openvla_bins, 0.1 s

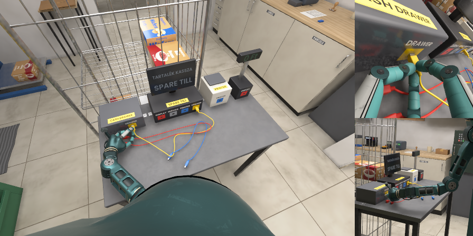R -249 70 836, 41 -51 76, 91 24 -33, 5, tips 0 -6 150, 11 6 152, -12 7 153. Base. Head 11 54. Camera 765, 0 -58 -81

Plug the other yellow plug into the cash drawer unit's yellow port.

127 127 127 125 127 127 0 128 128 128 128 128 128 128 128 128 128 128 128 128 128
